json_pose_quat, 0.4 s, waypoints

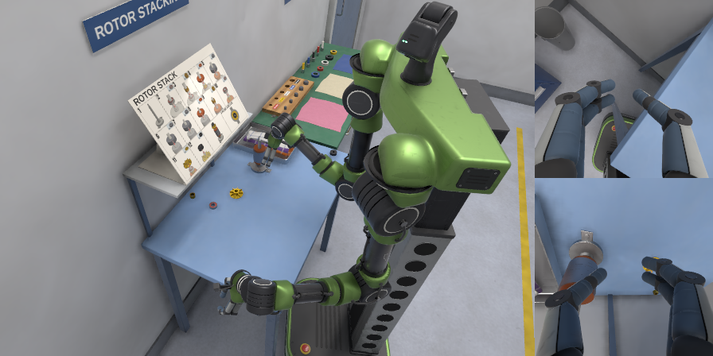R 401 -394 127, 30 12 -95, 0 99 13, 48, tips 0 -33 145, 12 33 147, -12 33 146. L 464 262 107, 47 0 -88, 23 -97 12, 24, tips 0 21 146, 12 -20 147, -12 -20 146. Base. Camera 303 767 1153, 6 -71 -70, -99 -10 2
{"right": {"position": [0.401, -0.394, 0.127], "rotation": [0.149, 0.011, 0.987, 0.063], "gripper": 0.048, "thumb": [0.000, -0.033, 0.145], "index": [0.012, 0.033, 0.147], "middle": [-0.012, 0.033, 0.146]}, "left": {"position": [0.464, 0.262, 0.107], "rotation": [0.030, 0.962, 0.128, 0.239], "gripper": 0.024, "thumb": [0.000, 0.021, 0.146], "index": [0.012, -0.020, 0.147], "middle": [-0.012, -0.020, 0.146]}, "base": [0.000, 0.000, 0.000]}

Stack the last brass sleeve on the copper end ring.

{"right": {"position": [0.447, -0.336, 0.097], "rotation": [0.190, 0.056, 0.978, 0.069], "gripper": 0.042, "thumb": [0.000, -0.031, 0.146], "index": [0.012, 0.029, 0.147], "middle": [-0.012, 0.029, 0.146]}, "left": {"rotation": [0.030, 0.962, 0.128, 0.240], "middle": [-0.012, -0.019, 0.146]}}
